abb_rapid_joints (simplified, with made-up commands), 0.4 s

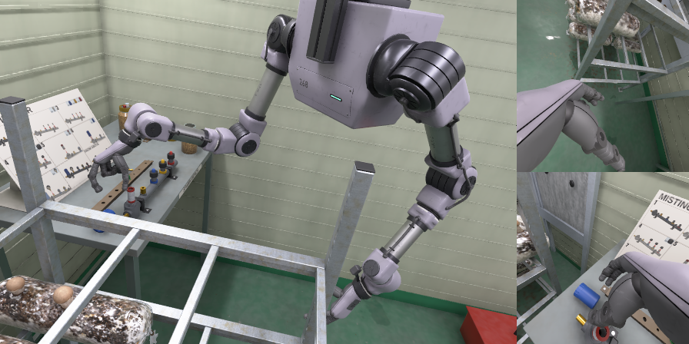R joints 9 8 101 9 -75 32, 532 -291 1002, 3 34 -94, 91 -40 -11, 56, tips 14 11 124, 24 82 125, 5 83 126, -11 40 66, -27 38 59. L joints -49 3 88 90 -21 0, 49 136 758, 29 -85 -44, -56 -53 64, 96, tips 15 12 123, 26 -105 124, 5 -106 125, -16 -106 122, -40 -102 103. Torso joints 788. Base. Camera 635 586 1546, -50 -72 -48, -85 51 13
T_ROB_R: MoveAbsJ [8.9,7.6,100.9,8.8,-74.9,32.4], v10, fine, tool0;
T_ROB_R: g_MoveTo 56.3;
T_ROB_R: Set_thumb [14.5,11.2,124.5];
T_ROB_R: Set_index [23.7,82.4,125.2];
T_ROB_R: Set_middle [5.0,82.6,125.6];
T_ROB_R: Set_ring [-11.3,40.3,66.0];
T_ROB_R: Set_little [-27.1,37.7,59.2];
T_ROB_L: MoveAbsJ [-48.8,3.0,87.7,89.5,-21.4,-0.2], v10, fine, tool0;
T_ROB_L: g_MoveTo 96.0;
T_ROB_L: Set_thumb [15.0,12.0,123.1];
T_ROB_L: Set_index [25.9,-105.5,124.4];
T_ROB_L: Set_middle [5.0,-106.2,125.3];
T_ROB_L: Set_ring [-16.1,-106.3,121.7];
T_ROB_L: Set_little [-39.7,-102.0,103.2];
Set_torso [787.8];
Set_base [0.0,0.0,0.0];

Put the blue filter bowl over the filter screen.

T_ROB_R: MoveAbsJ [10.3,6.3,88.8,6.7,-65.7,47.1], v150, fine, tool0;
T_ROB_R: g_MoveTo 56.4;
T_ROB_R: Set_thumb [14.6,10.9,124.4];
T_ROB_R: Set_index [23.8,82.5,125.2];
T_ROB_R: Set_middle [5.0,82.8,125.7];
T_ROB_R: Set_ring [-11.4,40.3,66.1];
T_ROB_R: Set_little [-27.2,37.6,59.1];
T_ROB_L: MoveAbsJ [-48.8,3.0,87.7,89.5,-21.4,-0.1], v10, fine, tool0;
T_ROB_L: Set_index [25.9,-105.4,124.4];
Set_base [0.0,-0.1,0.0];
